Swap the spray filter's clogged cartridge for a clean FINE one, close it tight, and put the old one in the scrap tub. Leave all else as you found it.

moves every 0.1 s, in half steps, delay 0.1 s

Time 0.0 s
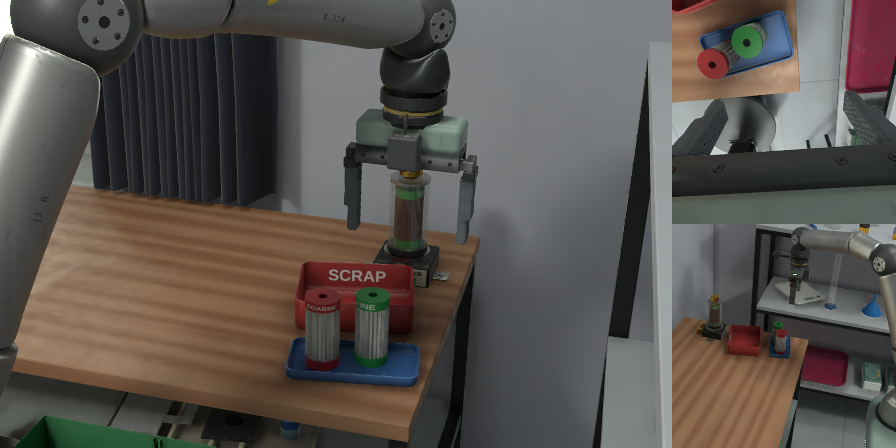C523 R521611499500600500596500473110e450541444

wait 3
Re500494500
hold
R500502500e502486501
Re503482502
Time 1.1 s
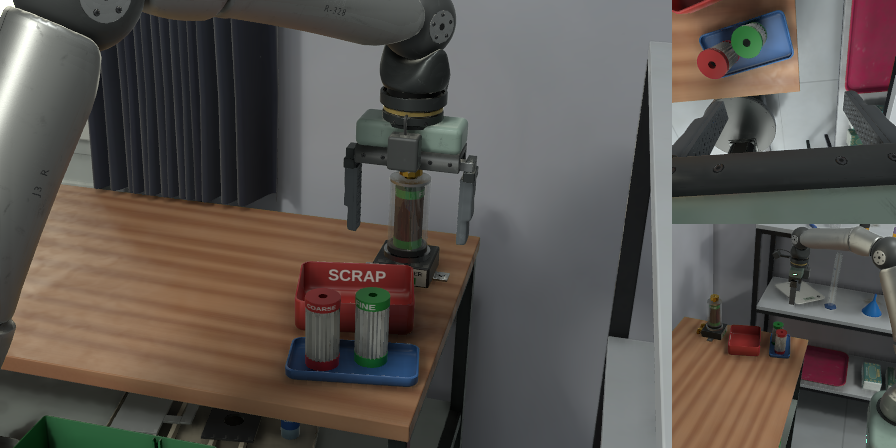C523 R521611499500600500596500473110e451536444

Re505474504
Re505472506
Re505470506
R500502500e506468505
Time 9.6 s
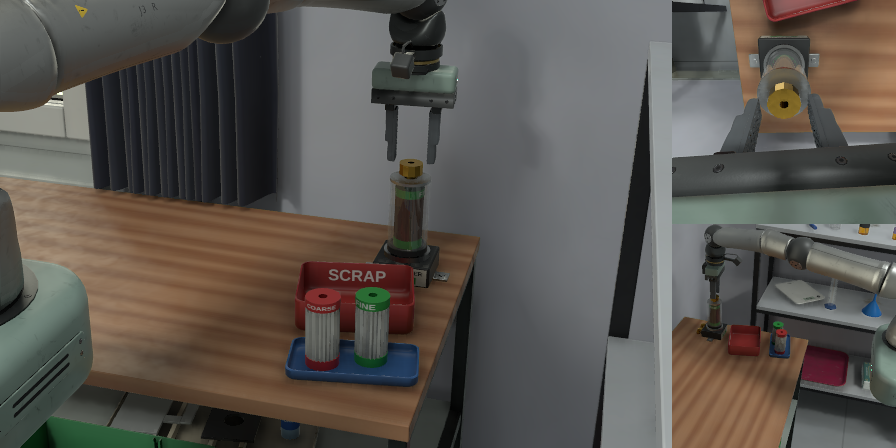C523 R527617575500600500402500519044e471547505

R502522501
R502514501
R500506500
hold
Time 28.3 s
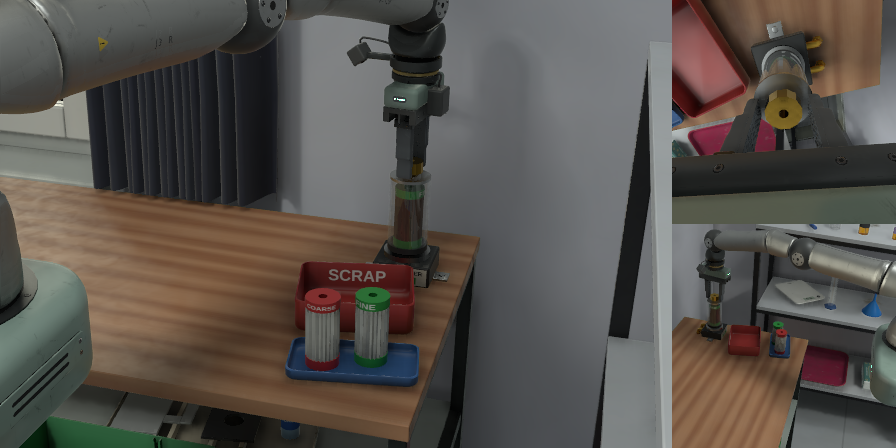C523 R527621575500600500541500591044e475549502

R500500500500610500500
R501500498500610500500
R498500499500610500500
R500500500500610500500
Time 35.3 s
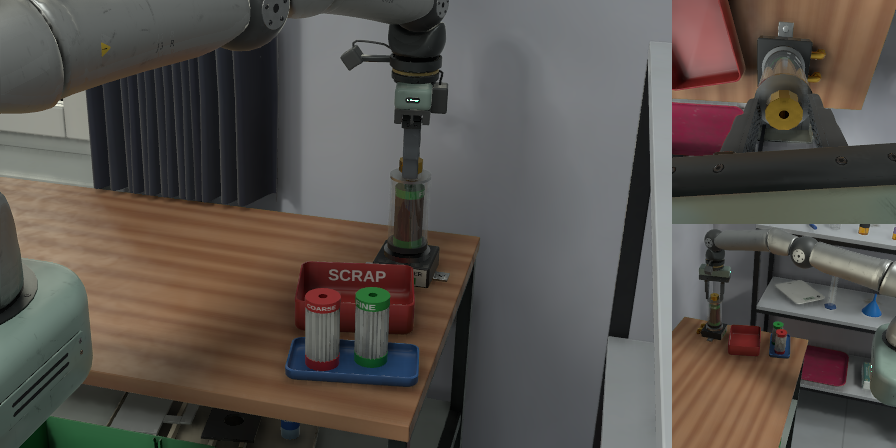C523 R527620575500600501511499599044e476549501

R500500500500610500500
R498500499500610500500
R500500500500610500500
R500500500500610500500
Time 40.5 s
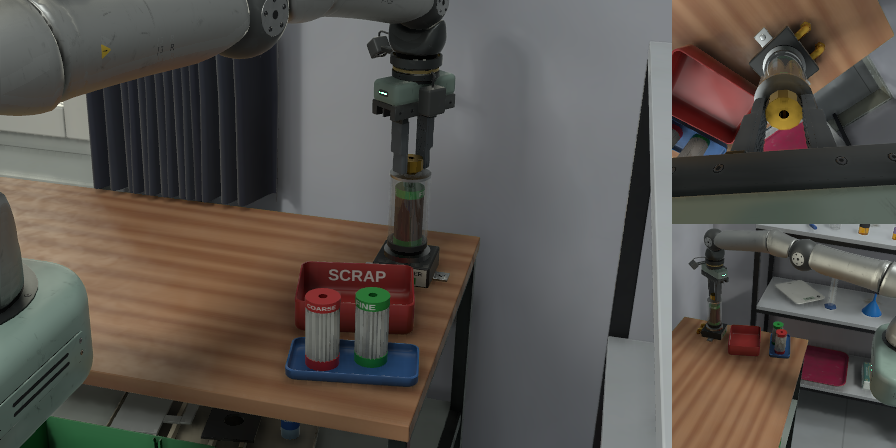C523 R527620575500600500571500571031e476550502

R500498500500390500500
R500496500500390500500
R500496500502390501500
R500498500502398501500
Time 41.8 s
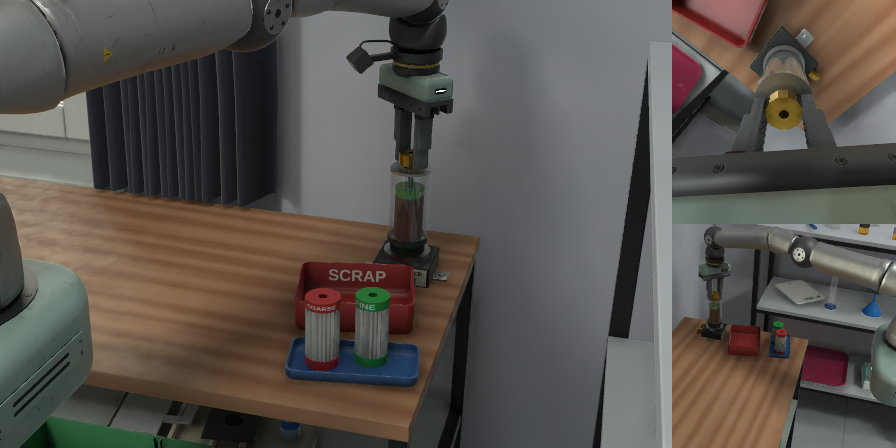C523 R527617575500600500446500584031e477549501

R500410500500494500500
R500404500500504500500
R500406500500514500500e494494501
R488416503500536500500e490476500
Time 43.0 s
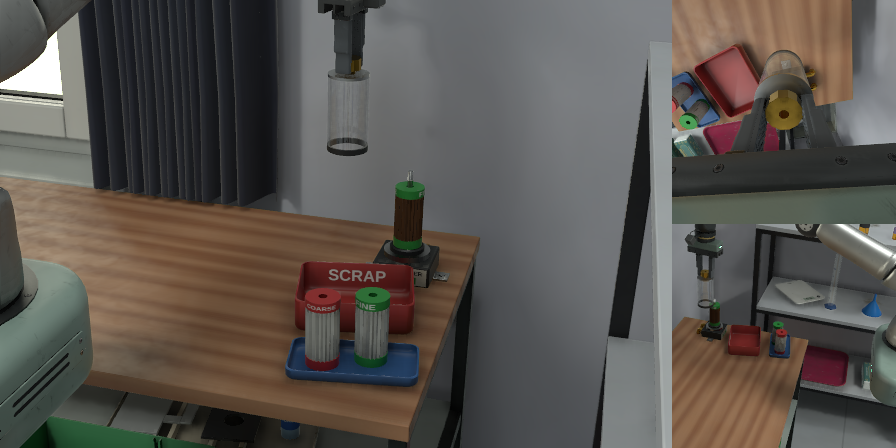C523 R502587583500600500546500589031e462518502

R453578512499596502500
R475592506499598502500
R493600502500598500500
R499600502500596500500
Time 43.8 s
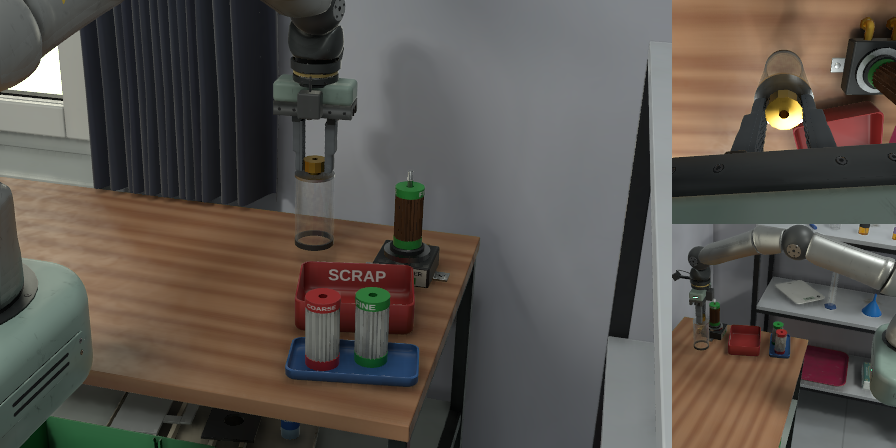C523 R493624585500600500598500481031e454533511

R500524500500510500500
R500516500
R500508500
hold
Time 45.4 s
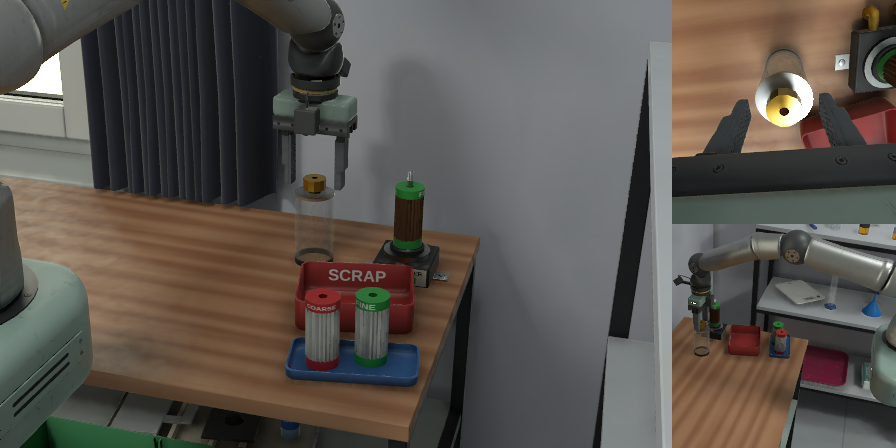C523 R494629585500600500595500469056e454536512

R519424495500514500500
R552444484500516500500
R581472476500516500500
R598492474500516500500
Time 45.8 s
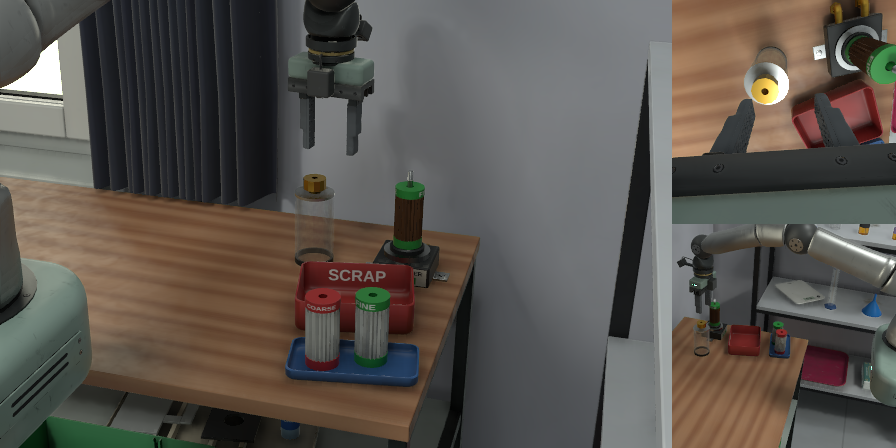C523 R501616583500600500591500459056e456529509

R597500471500516500500
R595512472500516500500
R585526477500516500500
R551550486500512500500
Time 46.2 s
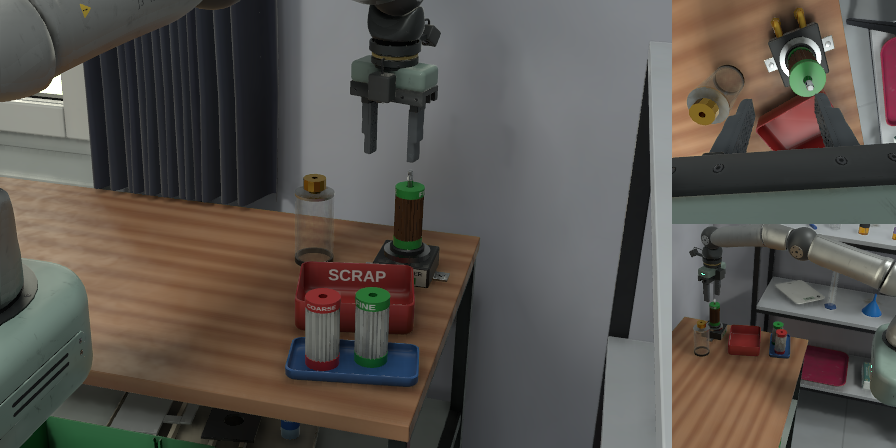C523 R523617577500600500585500448056e469539505

R519570495500508500500
R503564500e514590488
R501550498e508558489
R498530499e501528496
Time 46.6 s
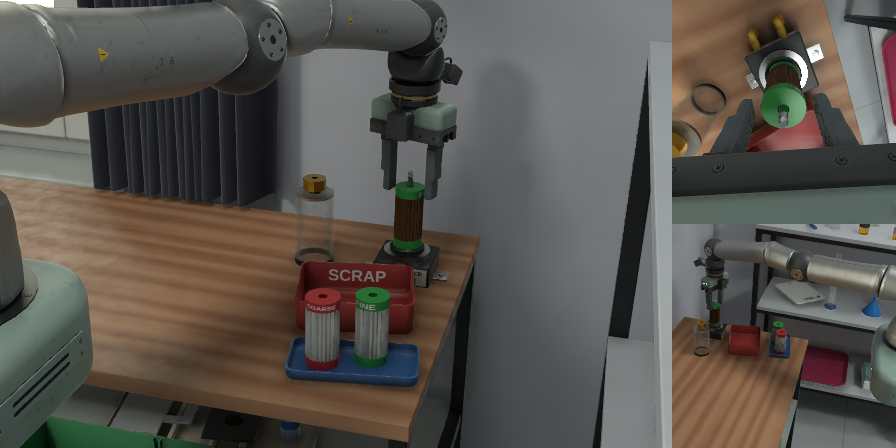C523 R527630575500600500582500443056e475560502

R497518500e500516497
R500510500
hold
hold
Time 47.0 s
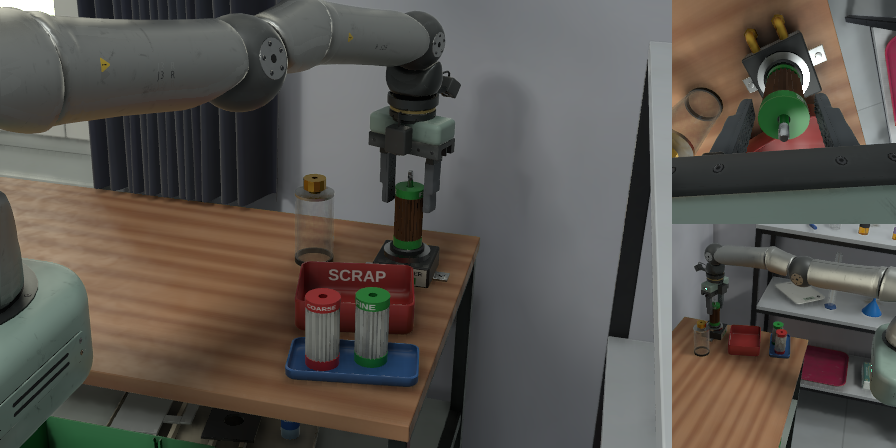C523 R527633575500600500583500443056e476564501

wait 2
R500500500500500500460
R500500500500500500460
R500500500500500500460
R500500500500500500490
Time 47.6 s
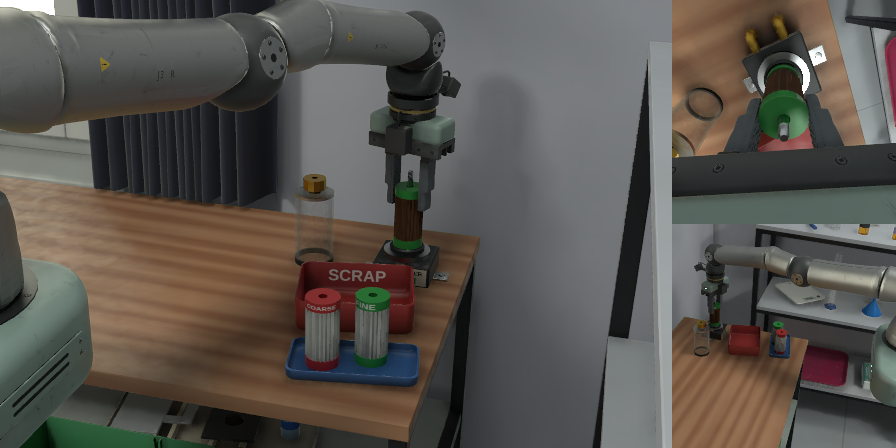C523 R527633575500600500583500444039e476564501

R500500500500500500490
R500500500500500500490
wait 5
R502482501e499478504
R502460504
R502434504e497438508
R502418504e494424508
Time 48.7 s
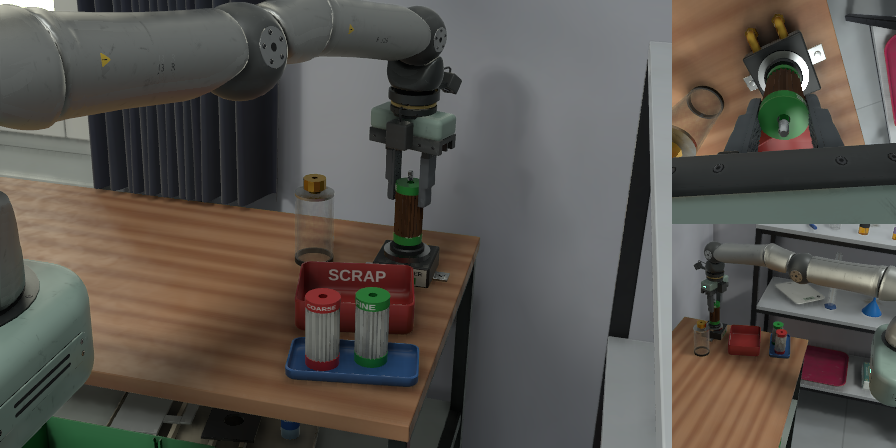C523 R527630575500600499582500443039e475561502

R502404504e491426508
R502406504
R502408504
R502414504
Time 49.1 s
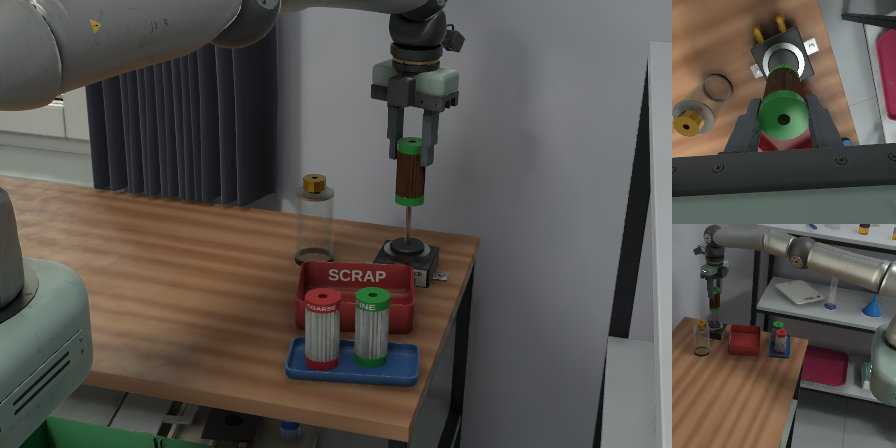C523 R527615575500600499582500443039e474548503

R502414504
R500416503
R496430495
R489462479
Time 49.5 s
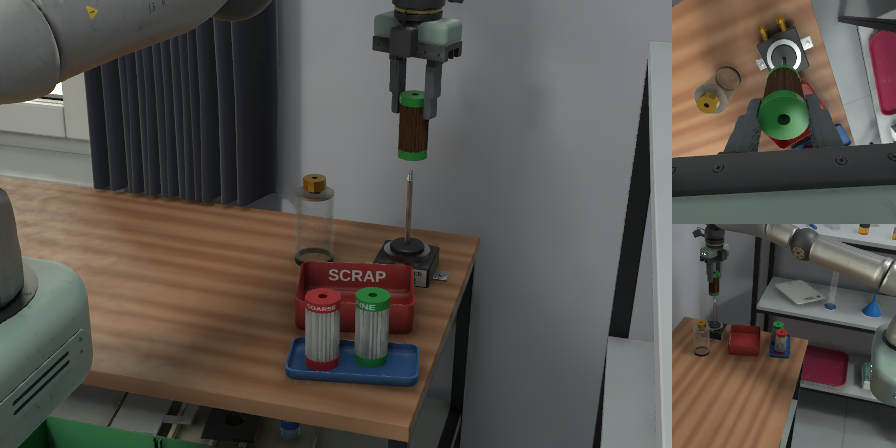C523 R527598575500600500583500444039e474541502

R483486472
R478496460
R470506444
R461512432
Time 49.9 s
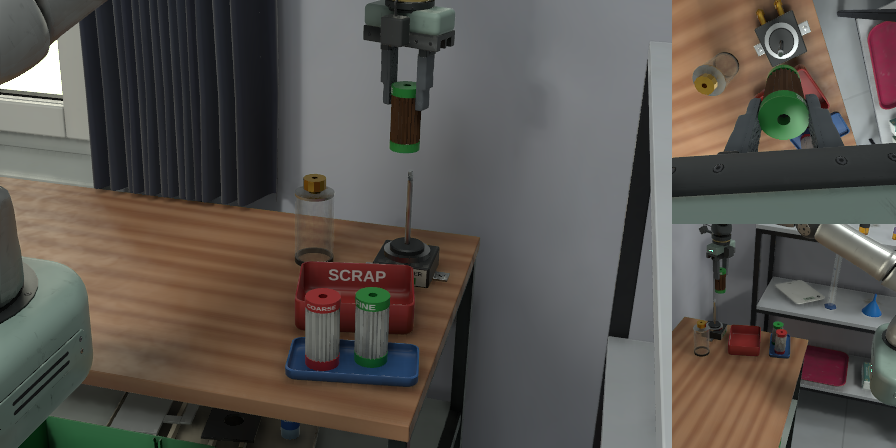C523 R523595568500600500583500444039e467520501

R455526423
R455540420499502502500
R459560431
R470578447
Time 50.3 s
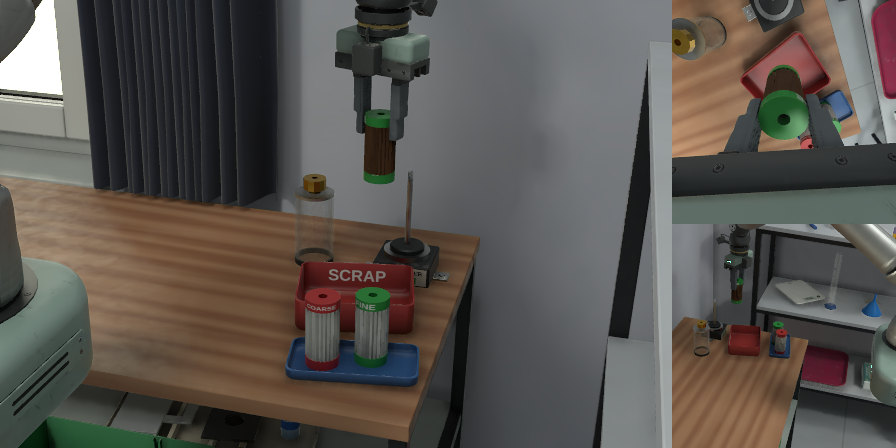C523 R514602552500600501582500443039e458501495

R483594469
R494600485
R496604495
R498600499
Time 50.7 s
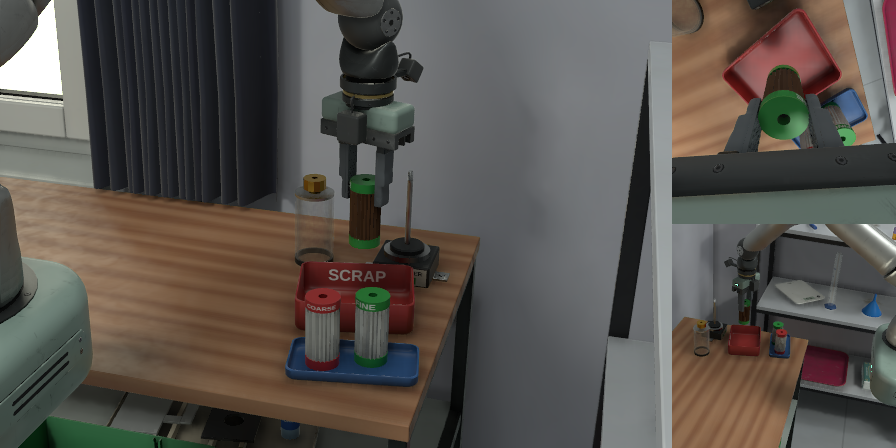C523 R510623546500600500582500443039e459505497

R500586500
R500570500
R500546500
R500526500
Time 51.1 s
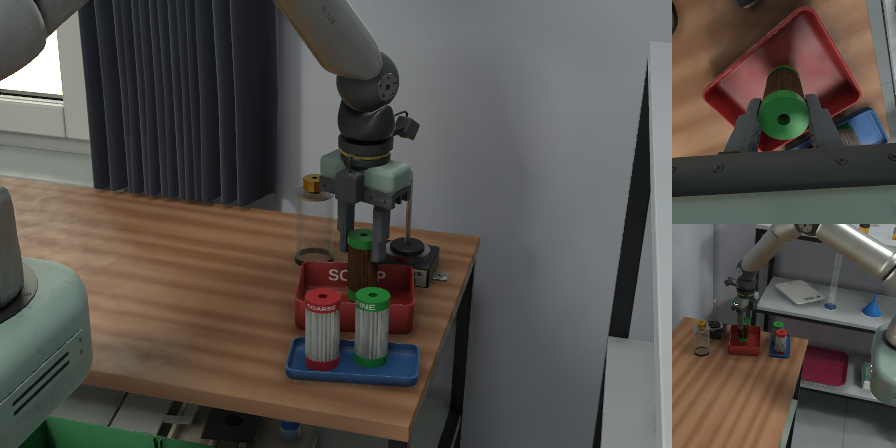C523 R510641546500600500582500443039e463517502

R500516500
R500514500
hold
hold
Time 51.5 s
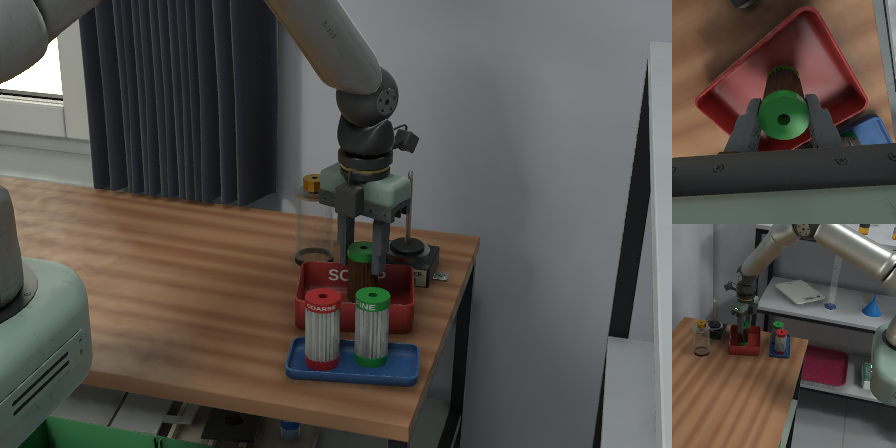C523 R510644546500600500582500443039e464520502

R500502500500500500525
R500500500
hold
hold
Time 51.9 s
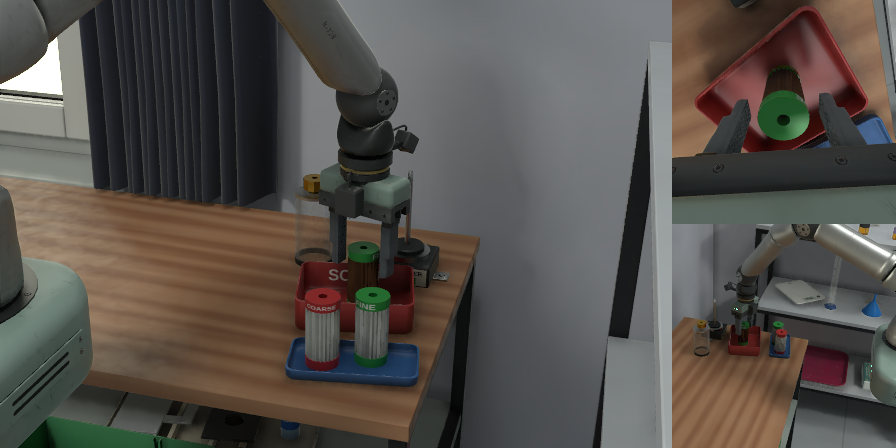C523 R510644546500600500582500443064e464521503

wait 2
R500482500500504500500
R500462500500508500500
R500440497500514500500
R501430488500518500500
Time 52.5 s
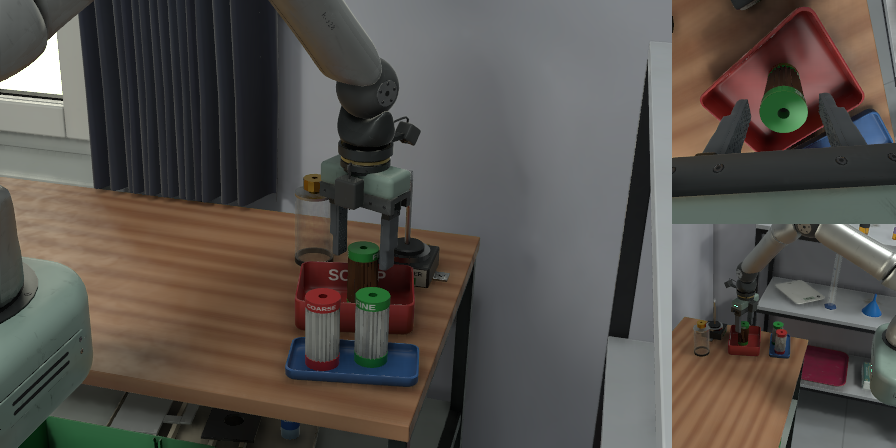C523 R510640546500600500580500441064e463518502

R504438462500520500500
R504458432499520502500
R507482415499520502500e500454470
R508500408500518500500e506466472
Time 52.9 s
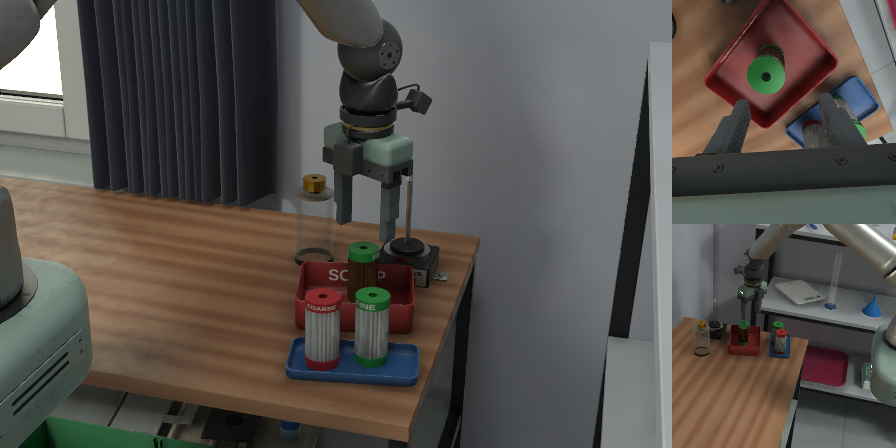C523 R511628540500600500572500431064e461505497

R507508412500518500500
R506510419500514500500
R505514438500508500500
R502518461
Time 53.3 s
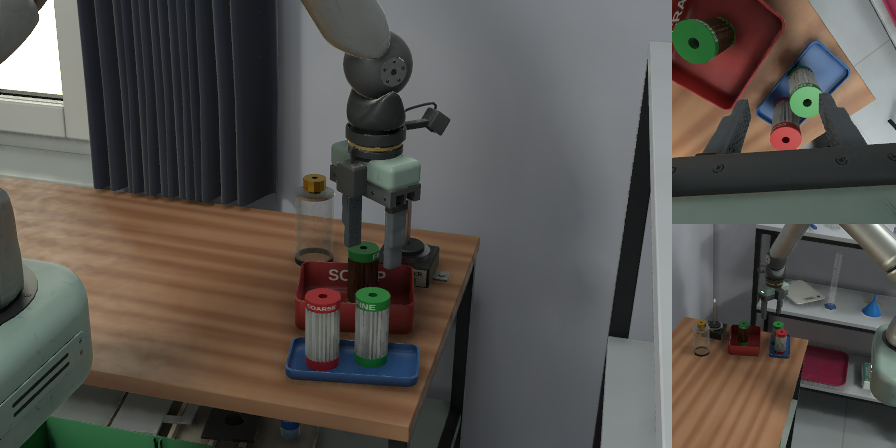C523 R512628519500600501561500421064e463499490

R502516481
R502514491
hold
R500502500
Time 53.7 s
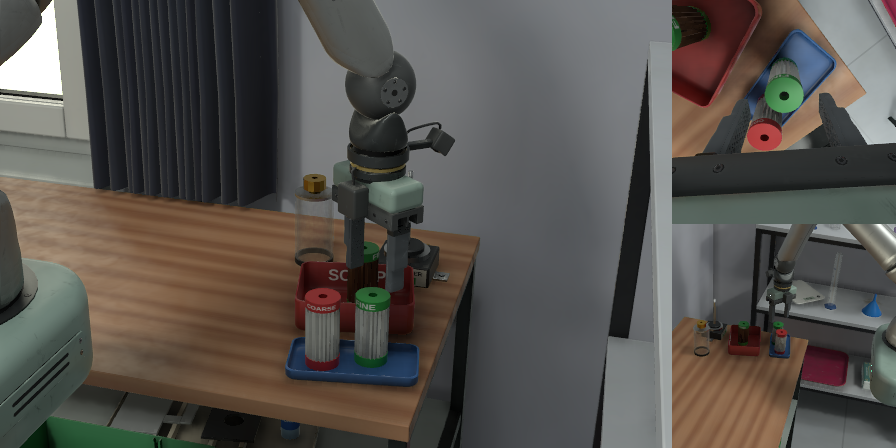C523 R513632513500600501560500420064e466499489

hold
hold
R499520502500500500490
R500540503
R502548501
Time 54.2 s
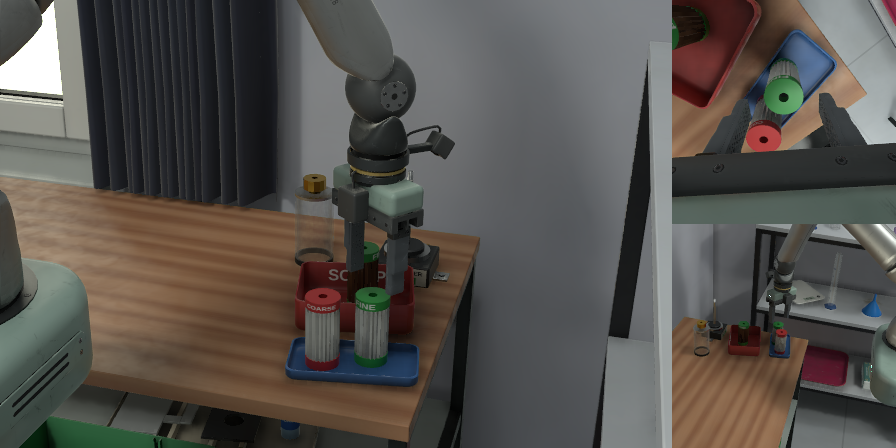C523 R513633513500600501560500420059e467500489

R500546500
R500534500
R500522500
R500510500
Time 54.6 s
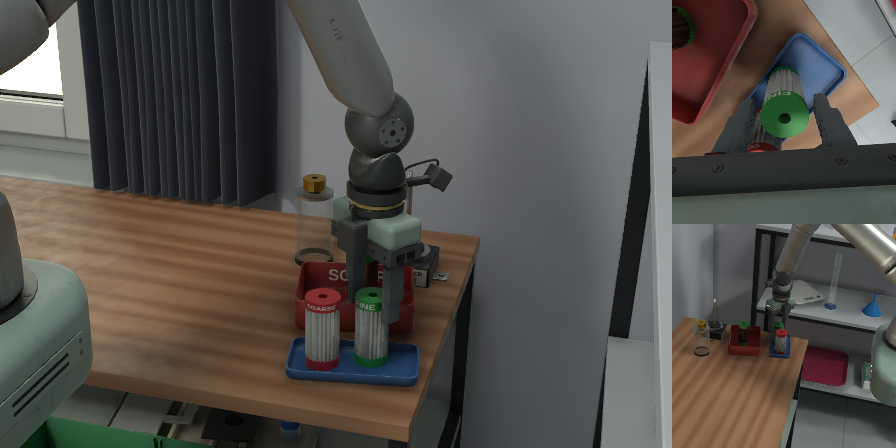C523 R513643513500600500560500420054e471507491

hold
hold
hold
R500500500500500500460
R500500500500500500460
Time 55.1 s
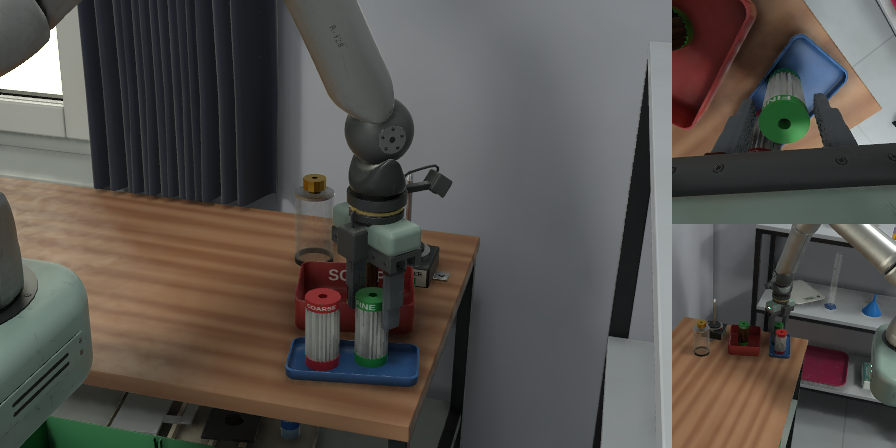C523 R513644513500600501560500420054e471508492

R500500500500500500460
hold
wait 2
R500480500
R500456500
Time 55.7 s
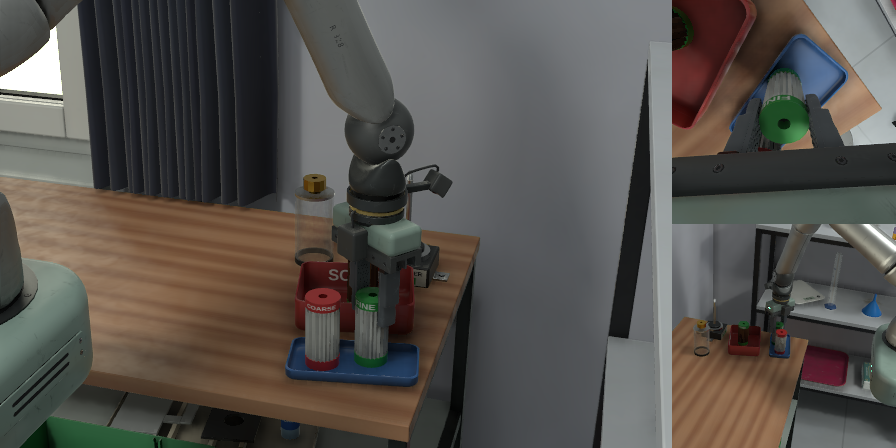C523 R513644513500600501560500420040e471508492

R500430500
R500412500
R501400506
R503396512
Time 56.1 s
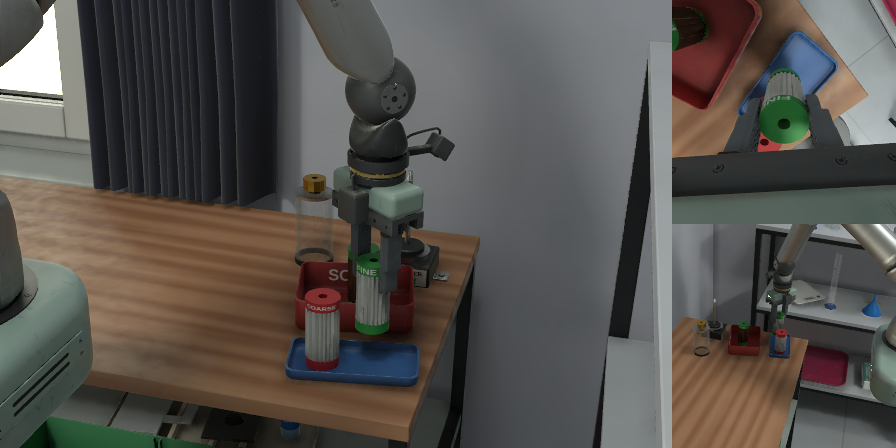C523 R513633513500600501560501420040e466498488

R507404530
R512414550
R517434571
R520452589
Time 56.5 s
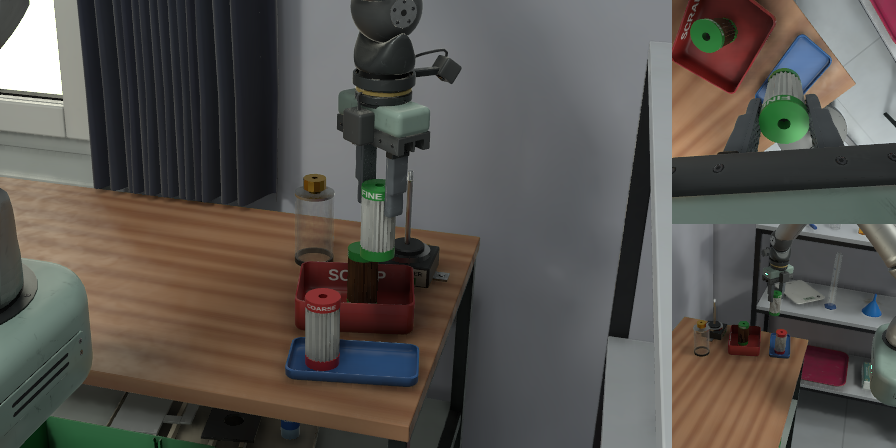C523 R514609520500600501560500420040e458489484

R523472598
R524484601500500500500
R524490601
R525492602
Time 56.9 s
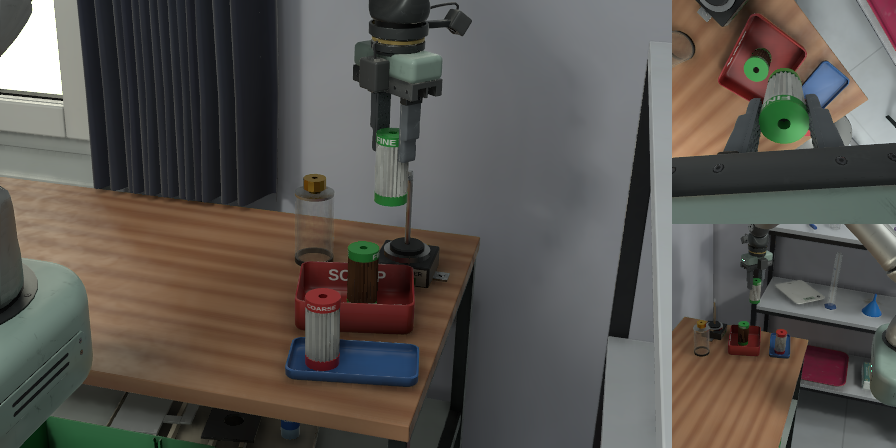C523 R519601540500600500560500420040e459497491

R527492603
R526492601
R520494586
R517498571
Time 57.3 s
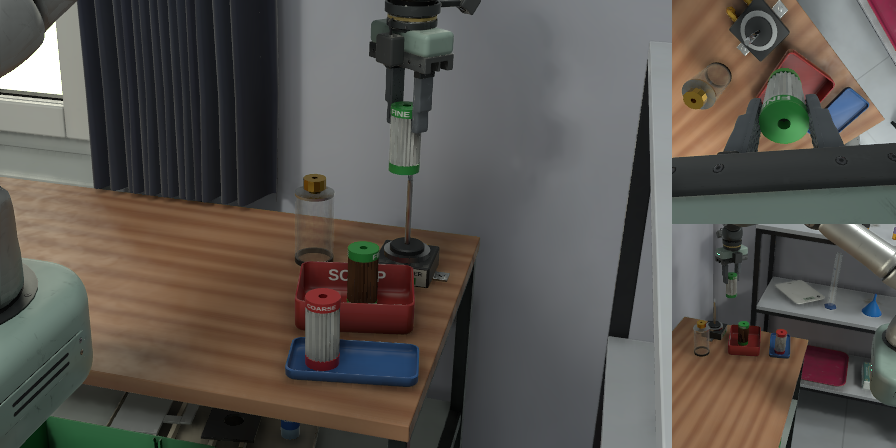C523 R525599563500600499560500420040e465516500

R514506554
R509518537
R504520521
R501518508
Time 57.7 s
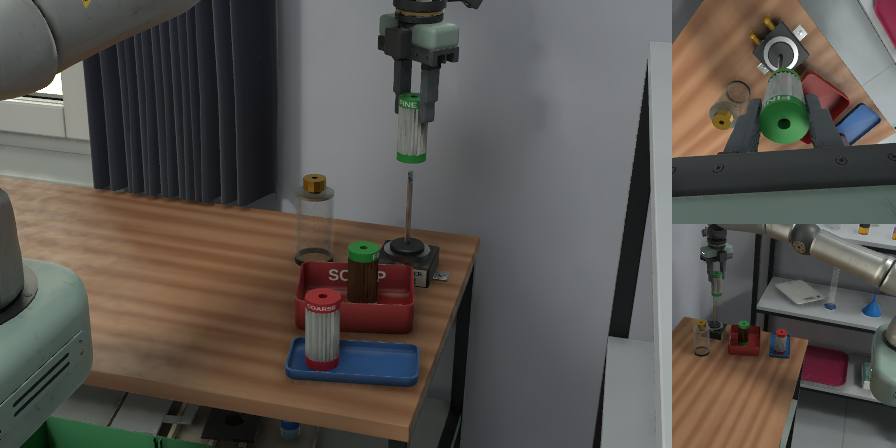C523 R527601574500600500560500420040e473538502

R500512503
hold
hold
hold
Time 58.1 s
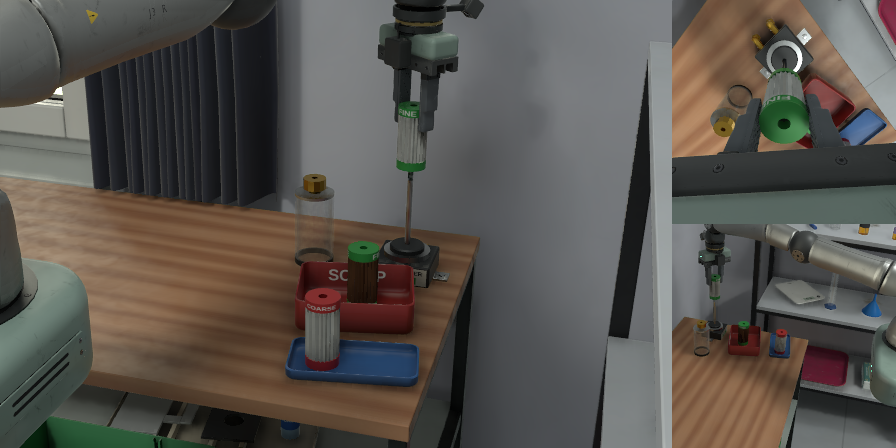C523 R527604576500600500560500420040e474543502

hold
R500502500
R500504500
R500506500
R500510500
R500512500
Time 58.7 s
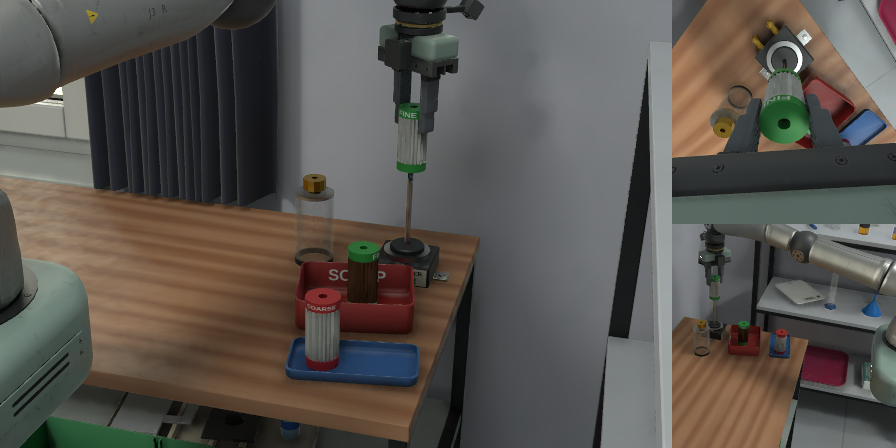C523 R527605576500600500560500420040e474543502

R500512500
R500512500
R500516500
R500500500
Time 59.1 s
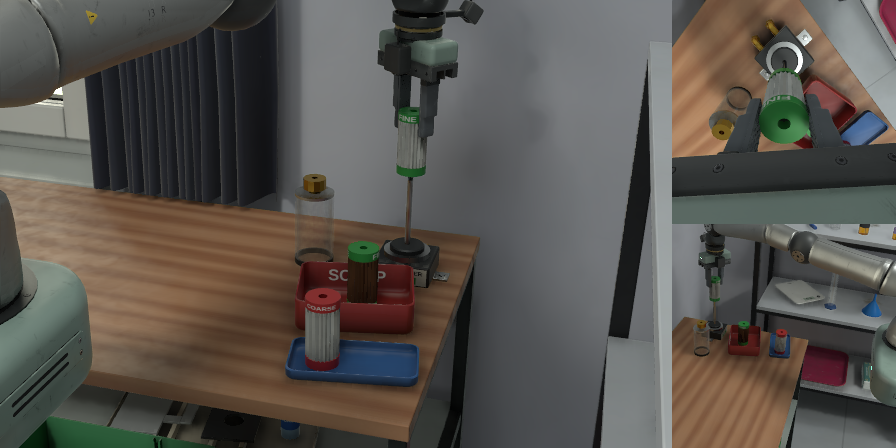C523 R527606576500600501560500420040e474544503

hold
hold
hold
hold
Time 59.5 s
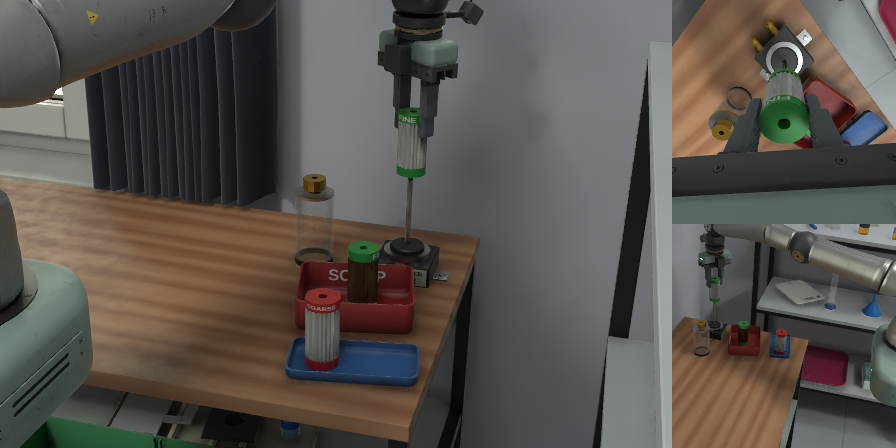C523 R527606576500600500560500420040e474544503

hold
R501508498
R501518498
R500530500
R500540500
R500546500
